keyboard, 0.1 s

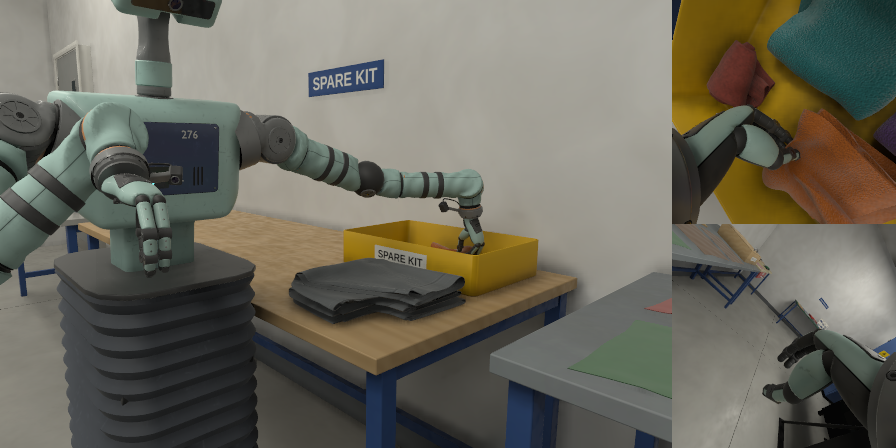R -199 128 519, 17 95 -26, 51 -31 -80, 37, tips 13 14 104, 17 64 105, 3 64 105. L 360 307 1363, -27 78 56, -62 -59 52, 3, tips 14 -30 105, 18 -45 105, 4 -46 104. Base. Camera 349, 0 16 99, 100 0 0

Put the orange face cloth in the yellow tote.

L> d2 f2 s2 x3
